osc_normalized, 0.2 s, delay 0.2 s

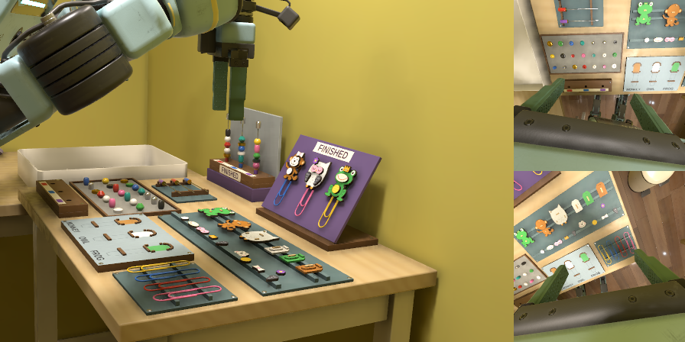R 560 -206 244, 0 0 -100, 0 -100 0, 110. L 425 193 264, 0 0 -100, 0 -100 0, 110. Base. Camera 363 -1136 346, 25 95 -20, 97 -25 5

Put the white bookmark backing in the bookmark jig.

[0.000, 0.000, 0.000, 0.000, 0.000, 0.000, -1.00, 0.000, 0.000, 0.000, 0.000, 0.000, 0.000, -1.00, -0.002, -0.148, 0.169]
